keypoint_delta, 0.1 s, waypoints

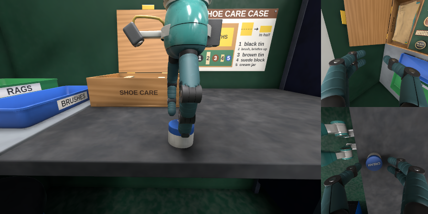R 33 74 198, 0 100 -1, 1 1 100, 60, tips 0 -39 145, 12 38 147, -12 38 147. L -170 -290 475, 1 64 77, 1 77 -64, 40, tips 0 29 146, 12 -28 147, -12 -28 147. Base. Head 0 17. Camera 123, 0 29 96, 100 0 0

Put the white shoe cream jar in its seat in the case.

R499506499502501497502499506t500501500i500499500m500499500 L500498501501505496501499503t500500500i500500500m500500500 B500500500 E501499
